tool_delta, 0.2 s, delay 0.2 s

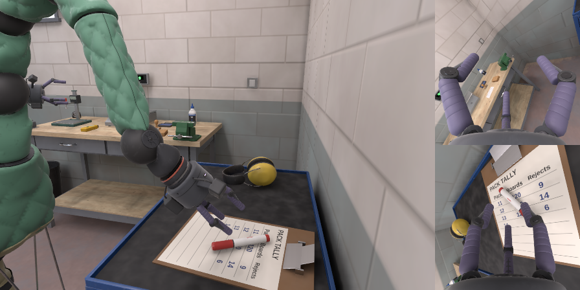R 24 308 510, 67 72 17, -14 34 -93, 55. L -681 112 1209, 92 7 39, 36 27 -89, 102. Camera 391, 0 28 96, 100 0 0

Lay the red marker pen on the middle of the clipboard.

R510494408500500500503 L500500500500500500500
